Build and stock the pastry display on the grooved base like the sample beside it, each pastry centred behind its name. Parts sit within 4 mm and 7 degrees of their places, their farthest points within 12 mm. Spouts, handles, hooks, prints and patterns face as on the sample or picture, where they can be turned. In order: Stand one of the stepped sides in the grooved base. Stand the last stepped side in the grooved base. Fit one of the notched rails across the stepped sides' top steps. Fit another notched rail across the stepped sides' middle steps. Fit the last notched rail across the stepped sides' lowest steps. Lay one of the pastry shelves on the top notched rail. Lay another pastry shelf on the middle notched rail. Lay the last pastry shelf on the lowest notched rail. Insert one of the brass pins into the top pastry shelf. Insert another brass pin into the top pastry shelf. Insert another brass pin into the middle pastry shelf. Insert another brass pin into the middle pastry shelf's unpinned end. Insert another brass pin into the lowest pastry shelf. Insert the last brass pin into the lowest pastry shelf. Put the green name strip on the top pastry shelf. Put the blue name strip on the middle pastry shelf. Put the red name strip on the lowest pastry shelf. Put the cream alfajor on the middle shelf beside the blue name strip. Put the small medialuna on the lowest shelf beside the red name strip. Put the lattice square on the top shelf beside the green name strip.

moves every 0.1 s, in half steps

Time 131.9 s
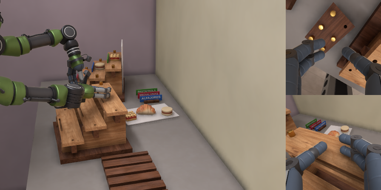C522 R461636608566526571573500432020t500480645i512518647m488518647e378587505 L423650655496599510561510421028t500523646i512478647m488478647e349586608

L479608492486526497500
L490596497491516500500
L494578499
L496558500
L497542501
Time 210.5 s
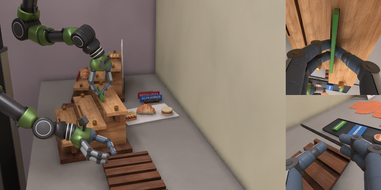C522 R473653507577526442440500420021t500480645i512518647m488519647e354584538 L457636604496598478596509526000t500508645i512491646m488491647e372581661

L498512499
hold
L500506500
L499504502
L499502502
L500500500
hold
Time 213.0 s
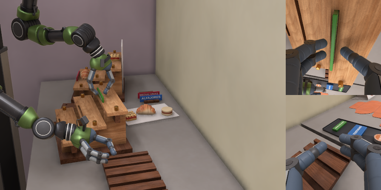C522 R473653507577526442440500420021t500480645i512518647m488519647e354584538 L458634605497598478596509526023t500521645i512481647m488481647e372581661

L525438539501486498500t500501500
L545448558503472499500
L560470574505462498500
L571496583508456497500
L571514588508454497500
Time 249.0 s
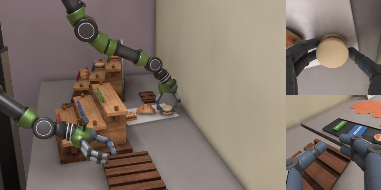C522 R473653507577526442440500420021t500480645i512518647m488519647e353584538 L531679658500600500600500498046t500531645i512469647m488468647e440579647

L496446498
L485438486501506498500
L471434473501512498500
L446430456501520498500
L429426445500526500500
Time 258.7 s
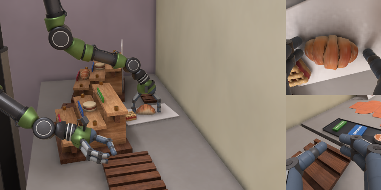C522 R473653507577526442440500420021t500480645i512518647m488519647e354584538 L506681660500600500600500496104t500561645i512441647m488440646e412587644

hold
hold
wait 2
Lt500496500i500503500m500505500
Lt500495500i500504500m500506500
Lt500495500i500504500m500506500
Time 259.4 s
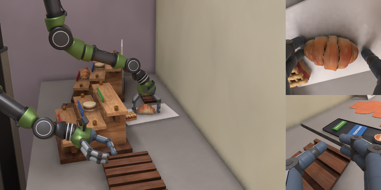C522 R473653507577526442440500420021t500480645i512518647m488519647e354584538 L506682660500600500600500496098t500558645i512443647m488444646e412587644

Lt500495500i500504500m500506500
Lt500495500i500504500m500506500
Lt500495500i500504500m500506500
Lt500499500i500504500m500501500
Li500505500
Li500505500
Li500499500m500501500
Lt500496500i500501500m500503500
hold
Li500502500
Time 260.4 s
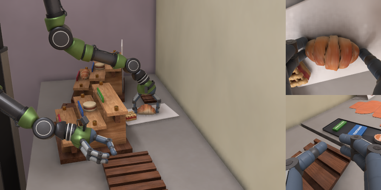C522 R473653507577526442440500420021t500480645i512518647m488519647e354584538 L506682660500600500600500496086t500552645i512450647m488449646e412587644

Li500503500m500504501
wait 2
L497484501
L497470501
L497454501
L496446498t500496501
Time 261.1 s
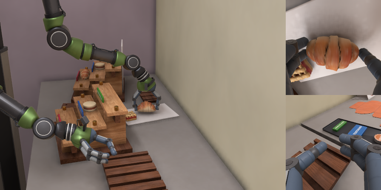C522 R473653507577526442440500420021t500480645i512518647m488519647e354584538 L506677660500600500600500495084t500552645i512451647m488450647e411587643

L492436489
L485428475
L479412461501502498500
L471400446501506498500
L464392436502512501500
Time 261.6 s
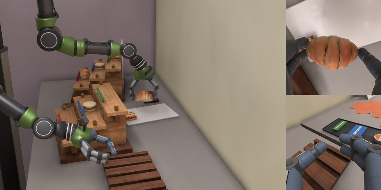C522 R473653507577526442440500420021t500480645i512518647m488519647e354584538 L502659653501600501600499494083t500551646i512451647m488451647e401588641

L458390431502516501500
L452394430502518501500
L445398431500520500500
L436404431499522502500
L427410431499526502500
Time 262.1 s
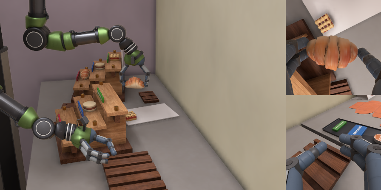C522 R473653507577526442440500420021t500480645i512518647m488519647e354584538 L491637638501600502598500479082t500550646i512451647m488451647e388587641

L415420432499528502500
L406430432499528502500
L396442434497530501500
L391454436498532499500
L386466438498534499500i500503500
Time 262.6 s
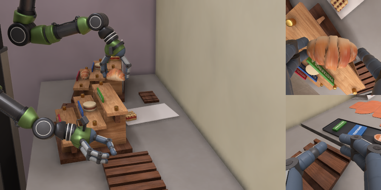C522 R473653507577526442440500420021t500480645i512518647m488519647e354584538 L470624624502600502591499459082t500550646i512451647m488451647e372583646

L383478439498536499500
L384488441497540501500
L389498444497544501500i500502500
L398506448497546501500i500501500m500502500
L408514451499546502500t500498500i500501500m500502500
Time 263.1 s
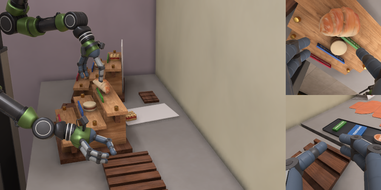C522 R473653507578526442440501420021t500480645i512518647m488519647e354584538 L447623611502600501574499433079t500549646i512453647m488453647e358575663

L416524453498546504500t500498499i500503500
L425536452498546504500t500497499i500505500m500504499
L431552451498548504500t500496500i500505500m500504500
L440562455498544504500t500495500i500505500m500505500
L460548467499530502500t500495500i500505500m500505500
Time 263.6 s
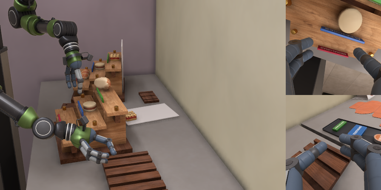C522 R473653507577526442440500420021t500480645i512518647m488519647e354584538 L432632602501600500548500412067t500543646i512459647m488458647e363571679

Lt500495500i500505500m500505500
Lt500495500i500505500m500505500
L498500499t500495500i500505500m500505500
Lt500495500i500505500m500505500
Lt500495500i500505500m500505500
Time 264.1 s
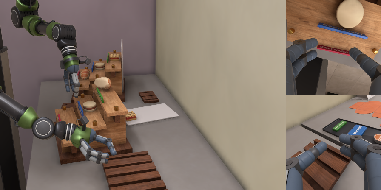C522 R473653507577526442440500420021t500480645i512518647m488519647e354584538 L430634600500600499544499410053t500536646i512466647m488465647e365572681

Lt500495500i500505500m500505500
Lt500495500i500505500m500505500
Lt500495500i500505500m500505500
Lt500495500i500505500m500505500
Lt500495500i500505500m500505500
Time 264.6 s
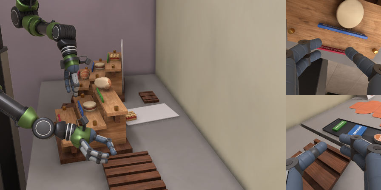C522 R473653507577526442440500420021t500480645i512518647m488519647e354584538 L431634600500600499544499410038t500528646i512473647m488472647e365572680

Lt500495500i500505500m500505500
Lt500495500i500505500m500505500
Lt500495500i500505500m500505500
Lt500495500i500505500m500505500
Lt500495500i500505500m500505500
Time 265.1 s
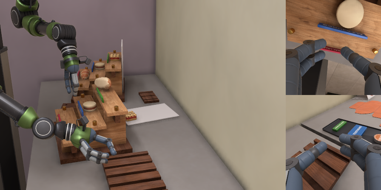C522 R473653507577526442440500420021t500480645i512518647m488519647e354584538 L430634600500600499545499410023t500521646i512481647m488480647e365572680

Lt500495500i500505500m500505500
Lt500495500i500505500m500505500
Lt500495500i500505500m500505500
Lt500495500i500505500m500505500
Lt500495500i500505500m500506500
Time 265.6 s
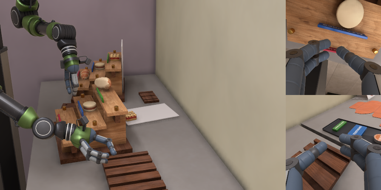C522 R473653507577526442440500420021t500480645i512518647m488519647e354584538 L430634600500600499545499410009t500513646i512488647m488487647e365572680

Lt500495500i500505500m500506500
Lt500495500i500505500m500506500
Lt500495500i500506500m500506500
Lt500498499i500502499m500502499 B492500500
Lt500497499i500503499m500503499 B479499500
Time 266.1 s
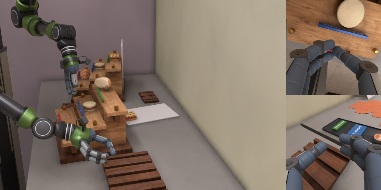C522 R472653507577526442440500420021t500480645i512518647m488519647e353584538 L430634601500600499544500410000t500507645i512494646m488494646e364572681

Lt500497499i500502499 B467499500
B466499500
B476499500
hold
Lm500502499
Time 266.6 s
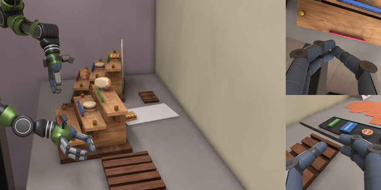C522 R456651509578525442440501420021t500480645i512518647m488519647e339584540 L414633603502600499544499410000t500505645i512495646m488495646e351572683

hold
hold
hold
hold
hold
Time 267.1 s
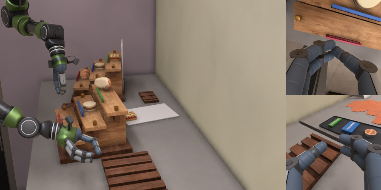C522 R460653509577526442440500420021t500480645i512518647m488519647e340584539 L417634602500600499544499410000t500505645i512495646m488495646e352572683

hold
hold
hold
hold
hold
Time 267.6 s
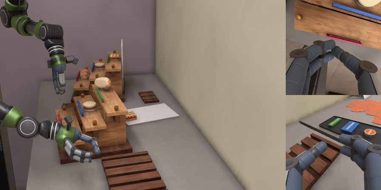C522 R460653509577526442440500420021t500480645i512518647m488519647e340584539 L418634602500600499545499410000t500505645i512495646m488495646e352572682

L502498501m500501500
L504496502499498502500t500510503i500490503m500490503
L510496503498498504500t500530504i500467504m500469504
L514494503497496505500t500551501i500452501m500454502
L521494503497496505500m500455498
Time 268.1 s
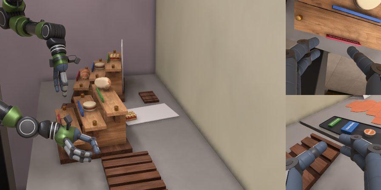C522 R459653509578526442440500420021t500480645i512518647m488519647e340584539 L419633603498600498546499411065t500542649i512460650m488461651e350572679

L522490504496496507500t500528496i500473496m500471496
L526488506496494507500i500486497
L529486510496494509500
L531486513493494510500
L535486515493494510500t500501500i500498500
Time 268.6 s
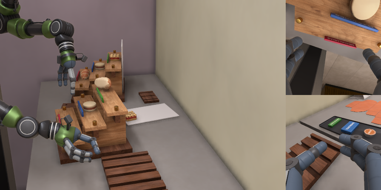C522 R459653509577526442440500420021t500480645i512518647m488519647e340584539 L425631604492600494550499413104t500561645i512440647m488440647e347575669

L539486517492494512500m500499500
L540486517492494512500
L544486519489494513500
L542486523489494513500
L541486525489494513500
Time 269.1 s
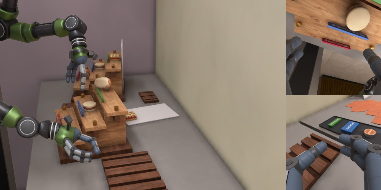C522 R459653509577526442440500420021t500480645i512518647m488519647e340584539 L434628608483598487554498416105t500562645i512439647m488439647e350579654

L541486526489494513500
L540486528488496512500
L539486530488496512500
L536484531488496512500
L536482531488494512500
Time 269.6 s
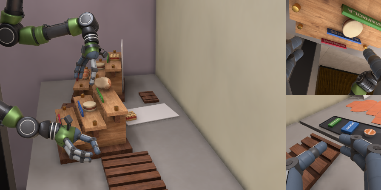C522 R459653509577526442440500420021t500480645i512518647m488519647e340584539 L442624614476594477557495418105t500562646i512439647m488439647e359584644

L533482532488494510500
L533484534488494510500
L533486534487496509500
L533486534486496511500
L533486534486496511500
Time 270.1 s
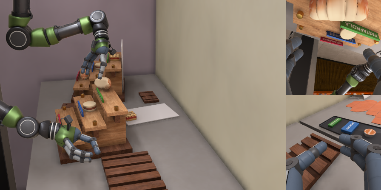C522 R459653509577526442440500420021t500480645i512518647m488519647e340584539 L449621621470589467561491421105t500562646i512439647m488439647e370586640

L533488534486496511500
L533492534487496509500
L533496534487496509500
L533498532488496507500
L532500529488496507500
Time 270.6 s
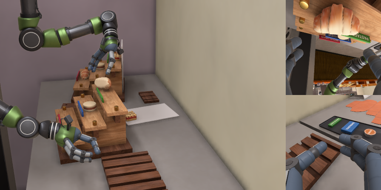C522 R460653509577526442440500420021t500480645i512518647m488519647e340584539 L456620627465583457564488424105t500562646i512439647m488439647e382588641

L530504526488496507500
L526506524488496505500
L522508519491498505500
L521508517492498503500
L515508514494498504500
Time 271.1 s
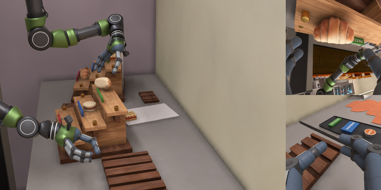C522 R460653509577526442440500420021t500480645i512518647m488519647e340584539 L462621632462578450566484426105t500562646i512439647m488439647e390588644

L513508511494498504500
L509506509
L506506505497500501500
L503502504
hold
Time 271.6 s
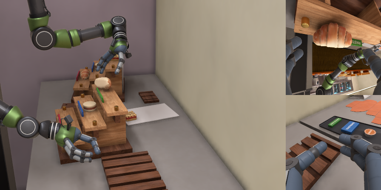C522 R460653509577526442440500420021t500480645i512518647m488519647e340584539 L464623633462576448567483427105t500562646i512439647m488439647e393588645

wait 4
L496498500
hold
hold
hold
L495508493500498500500
L489518486
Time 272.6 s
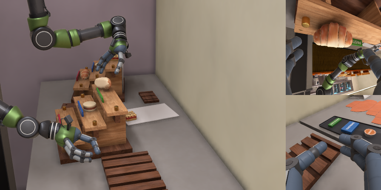C522 R460653509577526442440500420021t500480645i512518647m488519647e340584539 L464623633462576448567483427105t500562646i512439647m488439647e393588645

L484526479499498497500
L480530477500498496500
L478532476
L480532477502498496500
L482530478502498496500
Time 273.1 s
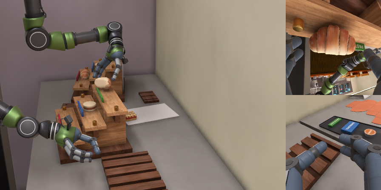C522 R460653509577526442440500420021t500480645i512518647m488519647e340584539 L460629628464577447567482428105t500562646i512439647m488439647e387588643

L485526480
L489518486
hold
hold
hold
hold
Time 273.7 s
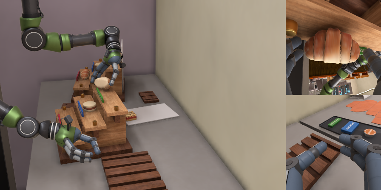C522 R460653509577526442440500420021t500480645i512518647m488519647e340584539 L458633626465577447568482429105t500562646i512439647m488439647e384588642

hold
hold
hold
L500498500
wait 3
Lt500496500i500504500m500504500
Lt500495500i500505500m500505500
Lt500495500i500505500
Lt500495500i500505500m500505500
Lt500495500i500505500m500505500
Lt500495500i500505500m500505500
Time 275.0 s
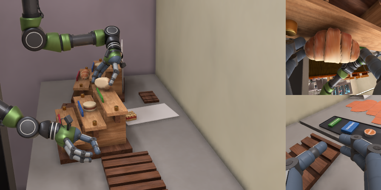C522 R460653509577526442440500420021t500480645i512518647m488519647e340584539 L459633626465577447568482429091t500554645i512446647m488446647e384588642

Lt500499500i500505500m500501500
Li500505500
Lt500497500i500501500m500502500
Lt500495500m500503500
hold
Li500502500
Li500503500
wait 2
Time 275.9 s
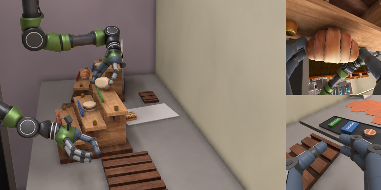C522 R460653509577526442440500420021t500480645i512518647m488519647e340584539 L459633626465577447568482429087t500552645i512449646m488447646e384588642

L497486501
L497472501
L498456499
L498448490500500496500
L499442466502500487500t500497500i500504500m500504500
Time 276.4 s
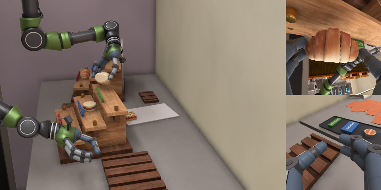C522 R460653509577526442440500420021t500480645i512518647m488519647e340584539 L459626625466578447567481429086t500551645i512449646m488448646e384588642

L497444438502500479500
L494452408502500468500
L489464390500498460500
L480480386500498455500
L474494389496498454500
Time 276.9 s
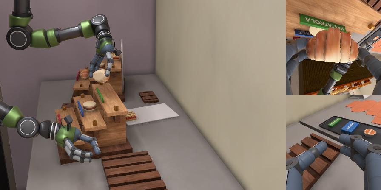C522 R460653509577526442440500420021t500480645i512518647m488519647e340584539 L458618605487585449561466428084t500551645i512450646m488449646e370586641

L466508401496496454500
L461516412496496454500
L454522426497494452500t500496500i500503500m500503500
L450526438499494453500
L447528454501494452500
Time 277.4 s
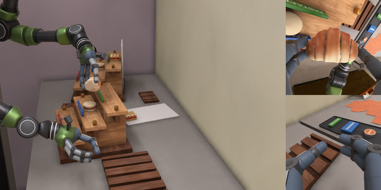C522 R459653509577526442440500420021t500480645i512518647m488519647e340584539 L451621588515584447549448430083t500550645i512451646m488449646e351580653

L445530467503494453500
L447528481507492454500
L453524492510490461500
L463520502514490467500
L472516507513492473500
